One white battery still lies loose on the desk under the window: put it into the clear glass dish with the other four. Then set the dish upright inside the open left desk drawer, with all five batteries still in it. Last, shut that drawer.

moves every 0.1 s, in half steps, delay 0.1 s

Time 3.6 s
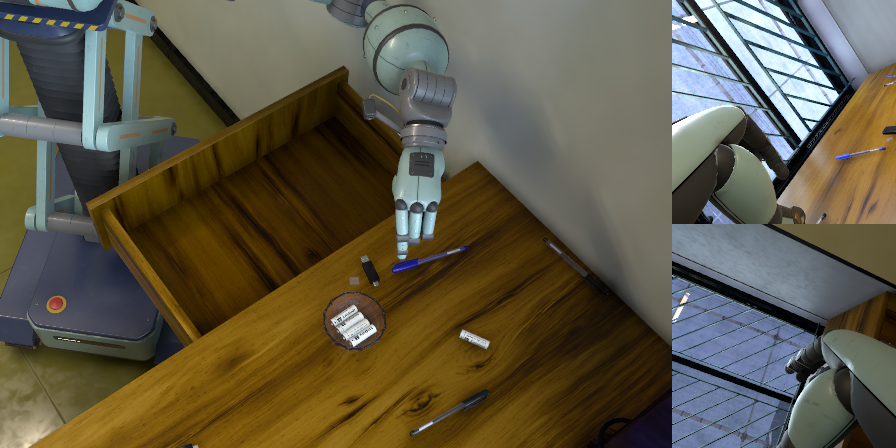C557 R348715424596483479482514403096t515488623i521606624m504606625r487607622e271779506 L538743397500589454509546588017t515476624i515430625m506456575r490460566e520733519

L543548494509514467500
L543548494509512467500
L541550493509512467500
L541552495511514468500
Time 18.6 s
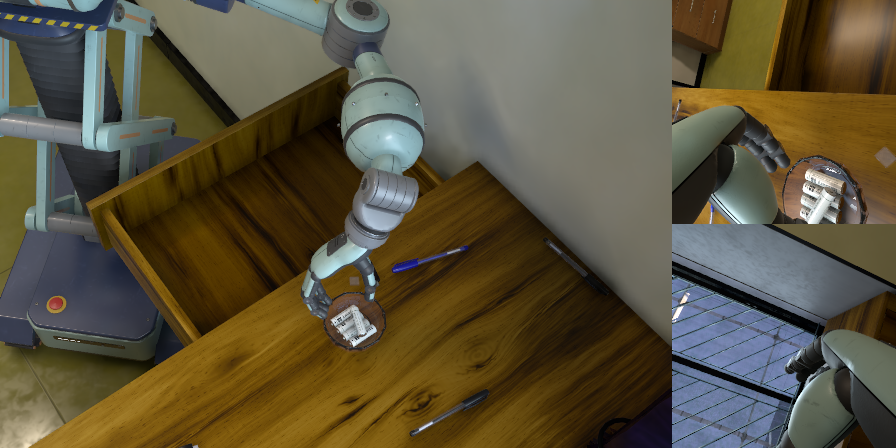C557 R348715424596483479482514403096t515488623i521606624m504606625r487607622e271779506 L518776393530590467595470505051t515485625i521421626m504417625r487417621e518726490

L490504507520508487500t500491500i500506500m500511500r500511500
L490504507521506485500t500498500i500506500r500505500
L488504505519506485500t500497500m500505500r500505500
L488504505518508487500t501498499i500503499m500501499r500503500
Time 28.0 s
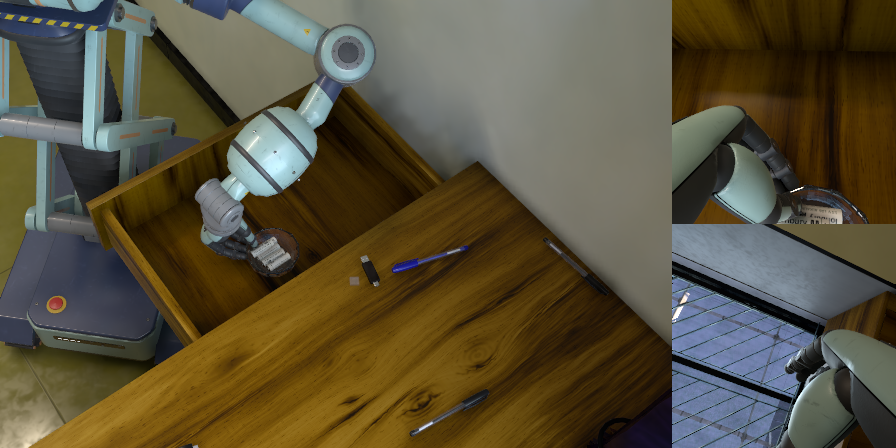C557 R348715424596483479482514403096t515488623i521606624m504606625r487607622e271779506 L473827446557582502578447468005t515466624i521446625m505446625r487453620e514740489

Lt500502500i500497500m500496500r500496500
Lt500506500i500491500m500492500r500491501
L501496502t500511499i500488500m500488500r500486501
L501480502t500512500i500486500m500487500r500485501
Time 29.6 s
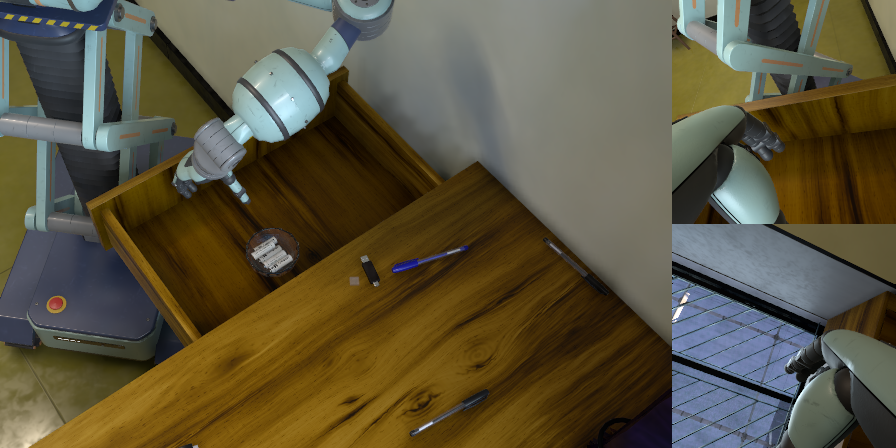C557 R348715424596483479482514403096t515488623i521606624m504606625r487607622e271779506 L460795454528596500584475452096t515511623i521396625m504396625r487397622e520717496

L442496535504514528500
L442498535504514528500
L442498535504514528500
L445500534504514528500
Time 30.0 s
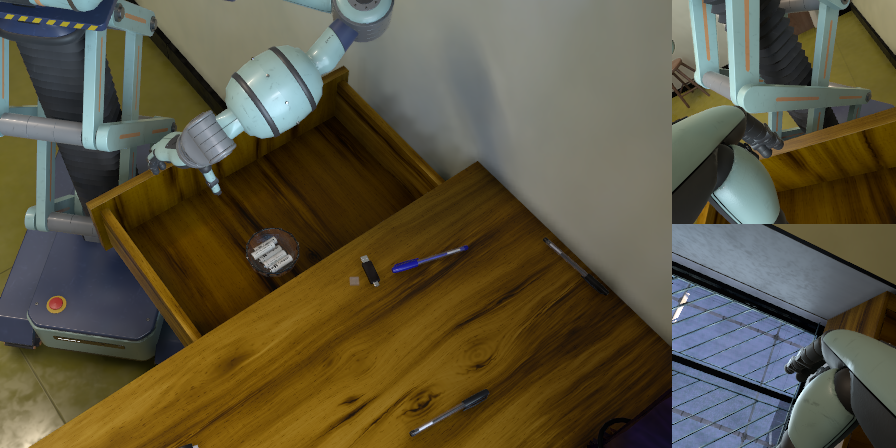C557 R348715424596483479482514403096t515488623i521606624m504606625r487607622e271779506 L446794462507600501582495443096t515512623i521394624m504394625r487393622e520718496

L449504531503512526500
L461512526502510521500
L472522519501508517500
L484534512501506513500
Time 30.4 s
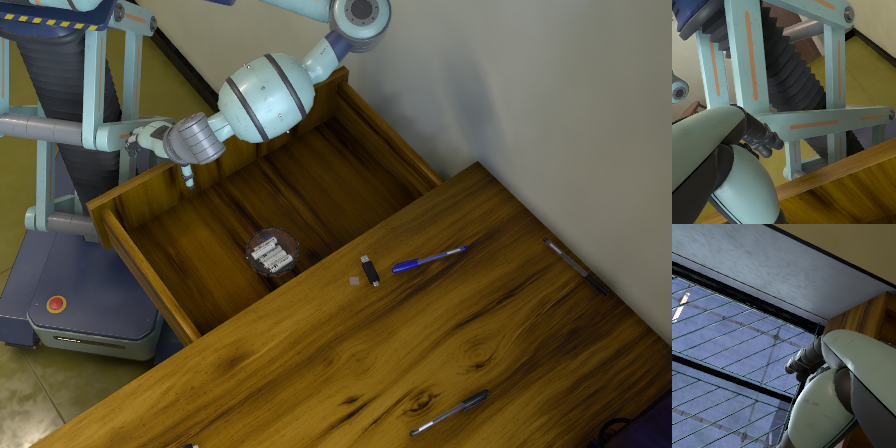C557 R348715424596483479482514403096t515488623i521606624m504606625r487607622e271779506 L435797468488599503576512436096t515512623i521394624m504394625r487393622e519725494

L491544508502504509500
L497546503500504506500
L499546502
L501540502499502504500
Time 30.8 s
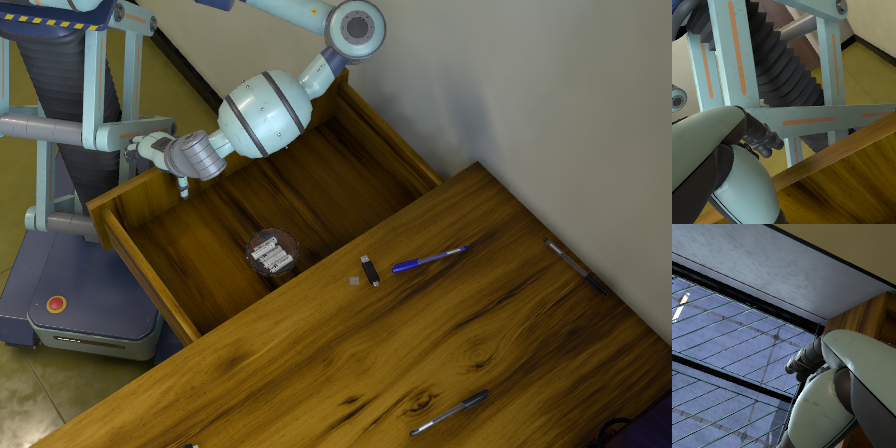C557 R348715424596483479482514403096t515488623i521606624m504606625r487607622e271779506 L433805468483598505573516433096t515512623i521394624m504394625r487393622e518730493

L501530502501502504500
L501516502
hold
L501500502
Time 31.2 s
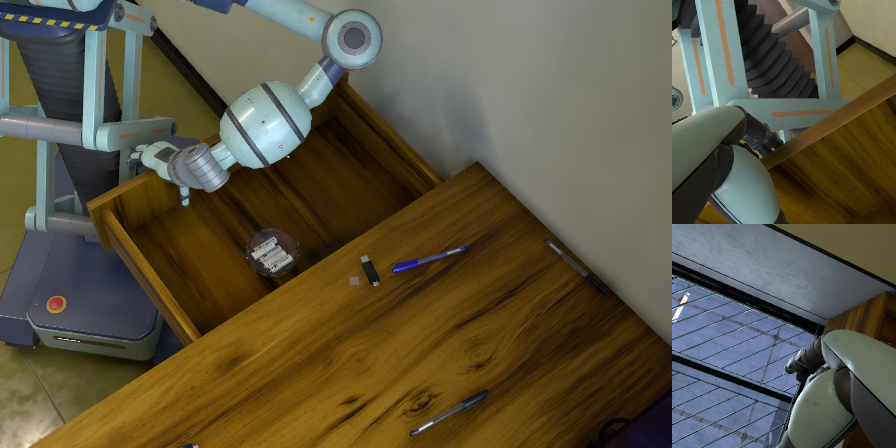C557 R348715424596483479482514403096t515488623i521606624m504606625r487607622e271779506 L433811469481598505572518433096t515512623i521394624m504394625r487393622e517735493

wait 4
L502498501
hold
hold
hold
L512498489499500498500
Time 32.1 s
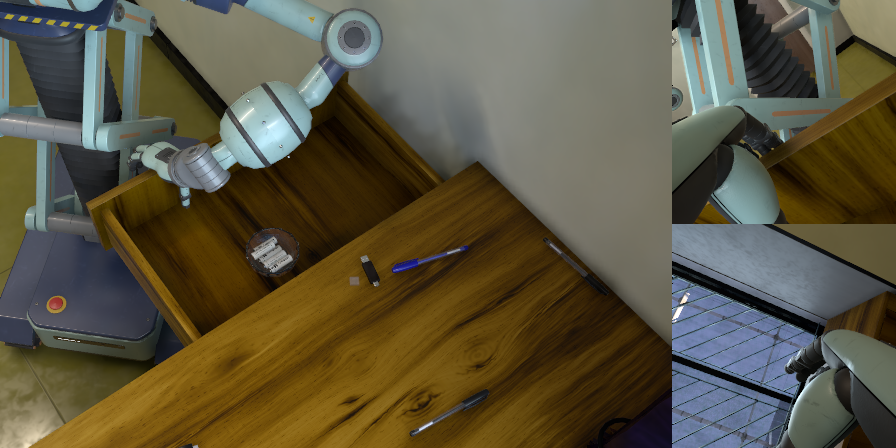C557 R348715424596483479482514403096t515488623i521606624m504606625r487607622e271779506 L433811468481598505572518433096t515512623i521394624m504394625r487393622e517735493

L522498475497498497500
L527498470497498497500
L527496470497500495500
L530494467492500491500
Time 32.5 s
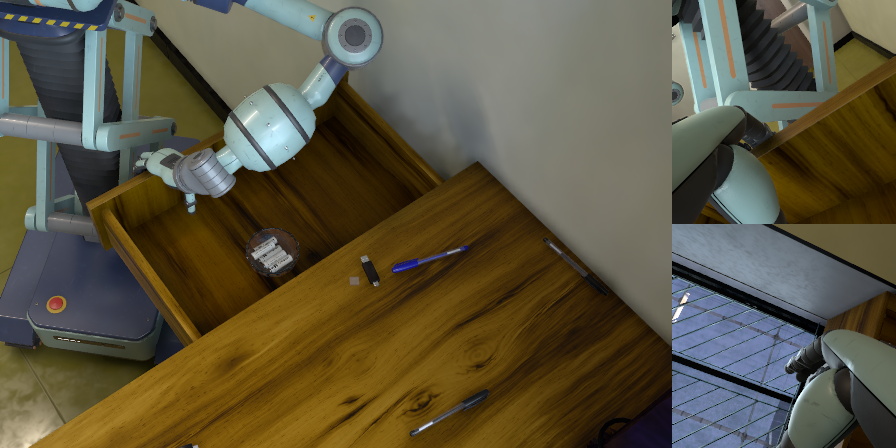C557 R348715424596483479482514403096t515488623i521606624m504606625r487607622e271779506 L437811463483598504573515433096t515512623i522390623m504394625r487393622e517734493

L534490462489498488500i499506502
L538486455484496483500i499507502
L541482449479498477500i499507503
L544478448477496473500i498507503
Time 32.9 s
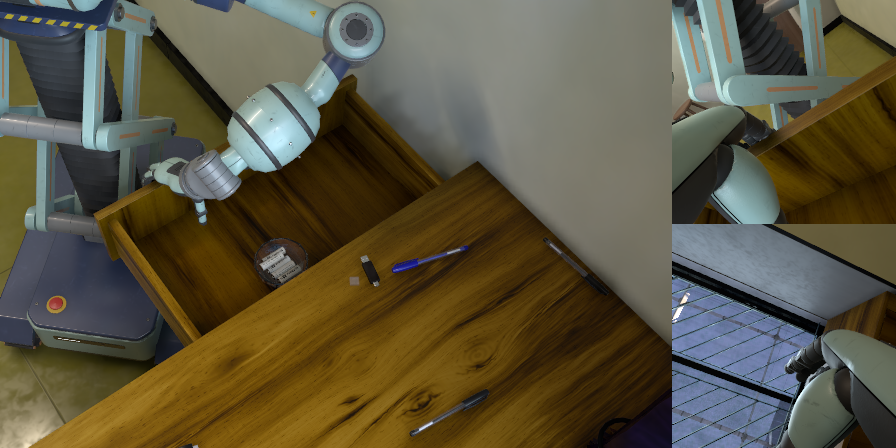C557 R348715424596483479482514403096t515488623i521606624m504606625r487607622e271779506 L445809455494600493574500433096t515513623i522392623m504394625r487393621e518730492

L545476446475496472500
L545478444476496474500i498509503
L546478442476496474500
L549478439477496473500i498506502
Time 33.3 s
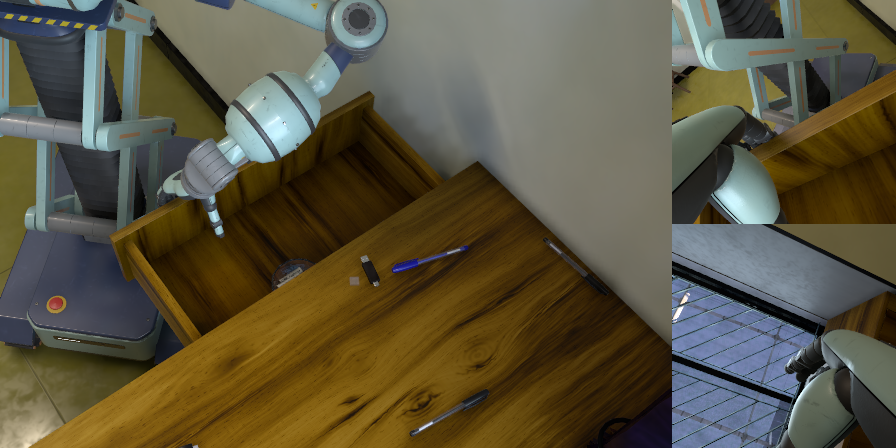C557 R347715424596483479482514403096t515488623i521606624m504606625r487607622e271779506 L453806444512597477573476436096t515513623i522394624m504393625r487392621e518727492

L549478437475496472500r500502500
L550480435475496472500r500503501
L550480435474494474500m500504501r500505501
L550480433474494474500
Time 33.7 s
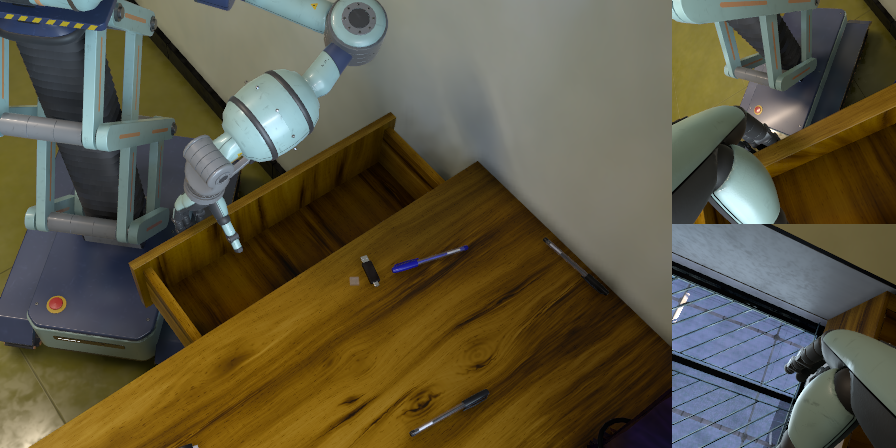C557 R347715424596483479482514403096t515488623i521606624m504606625r487607622e271779506 L463802432531587462567451444096t515512623i521394624m504390624r488390620e518727491

L553482432476496476500i498506502m499506501r500507502
L556486429484498485500m499507501
L558490427m499508501r500508502
L559490425494498498500m499508502r500508502
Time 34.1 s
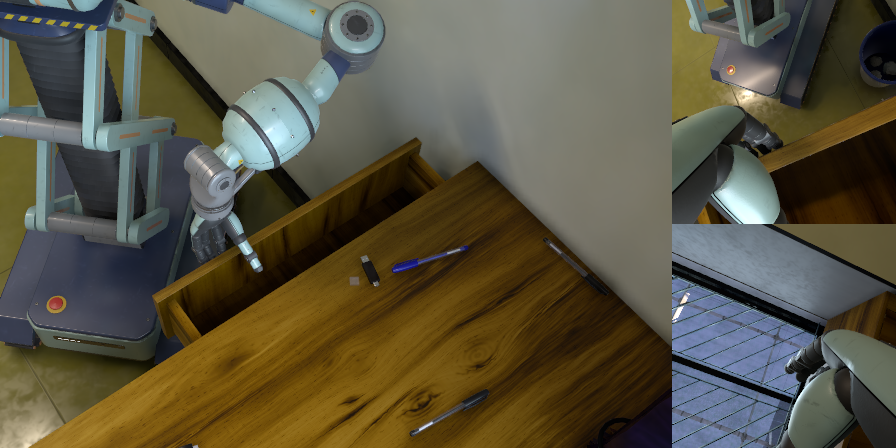C557 R348715424596483479482514403096t515488623i521606624m504606625r487607622e271779506 L474799418545575451559434453096t515513623i521394624m504390624r488390620e517729488

L558490427m499509502e480526461
L549490439r499508503
L537490452m500509501r499508503
L526490468m500509501r500508502
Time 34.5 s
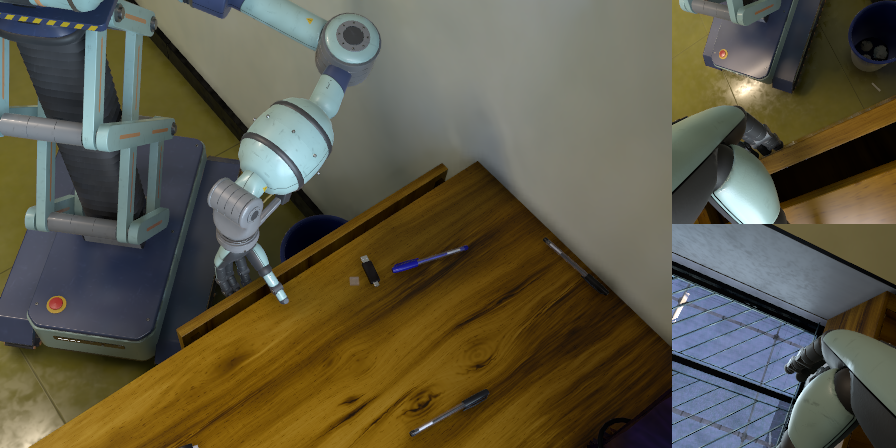C557 R348715424596483479482514403096t515488623i521606624m504606625r487607622e271779506 L485799404545575451559434453096t515512623i520396625m504392625r488392621e515732484

L519490476i500503501
L517490478i500502501
L517490478
L517490478i500501500m499508501r499507502
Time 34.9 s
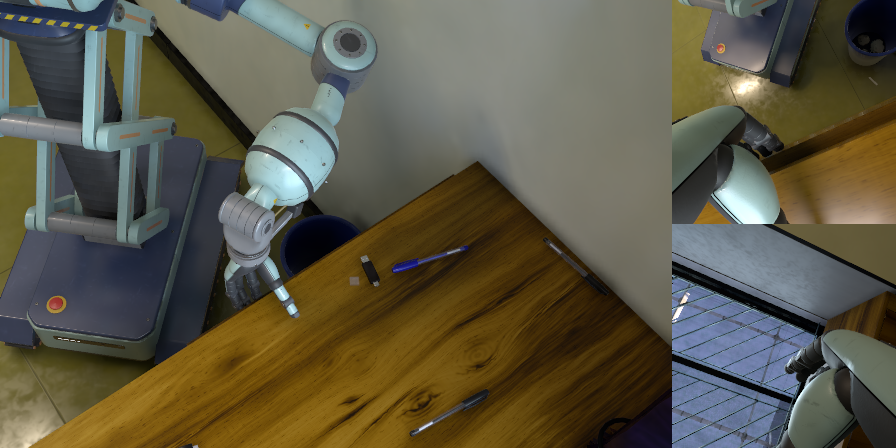C557 R348715424596483479482514403096t515488623i521606624m504606625r487607622e271779505 L489799398545575451559434453096t515512623i521397625m504393625r488393622e514734482

L516490482
L512490487
Li500499500
Lm499509501
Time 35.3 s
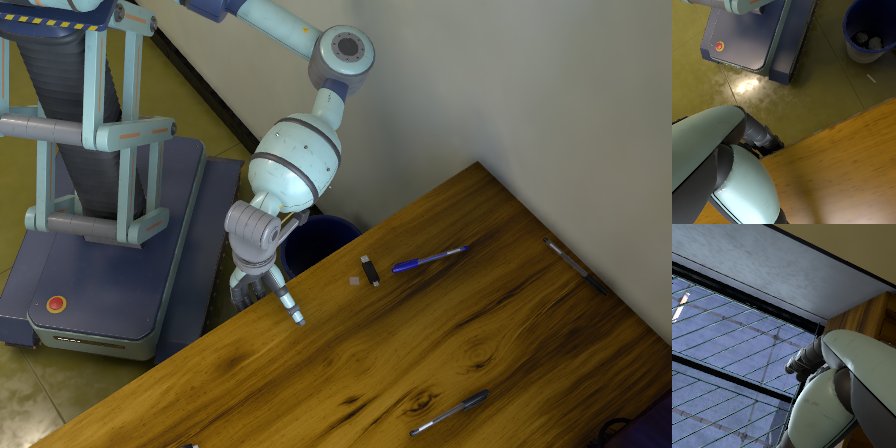C557 R348715424596483479482514403096t515488623i521606624m504606625r487607622e271779506 L491799396545575451559434453096t515512623i521397625m504393625r488393622e513734480

L506492493i500499500
Lm499510501
L503490497
L493486510
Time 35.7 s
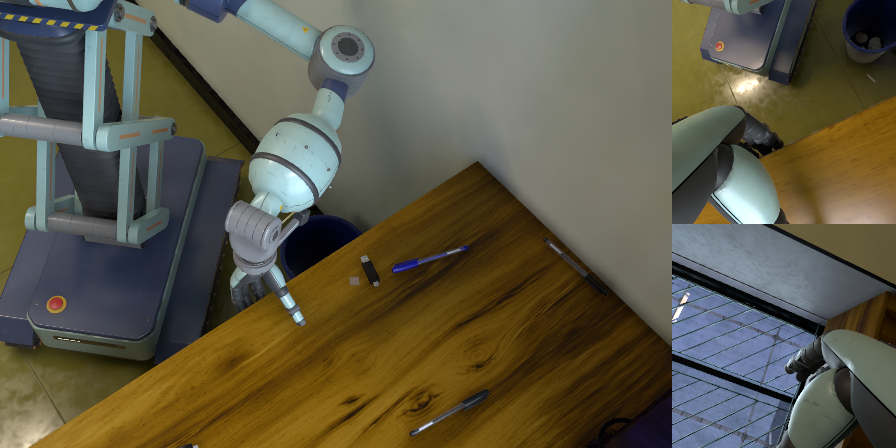C557 R348715424596483479482514403096t515488623i521606624m504606625r487607622e271779506 L491799396545575451559434453096t515512623i521395624m504392625r488392622e513734480

L480478526i499500500m499511501r499509502
L467464543i500499500r499506501
L459452555m500497500r500497499
L461442555m501492499r501493498
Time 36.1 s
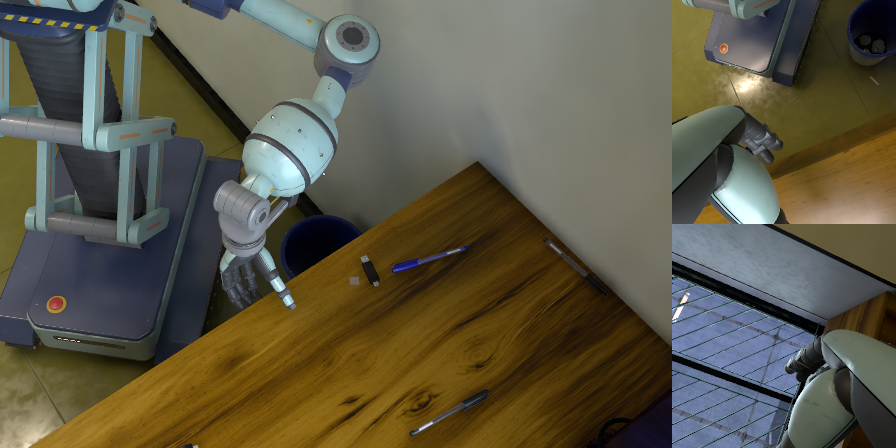C557 R348715424596483479482514403096t515488623i521606624m504606625r487607622e271779506 L486793402546574450559433455096t515512623i521395624m503403626r487401623e515731483

L467438549m501492499
L476450533
L485468523m500498500
L494484513r500499500
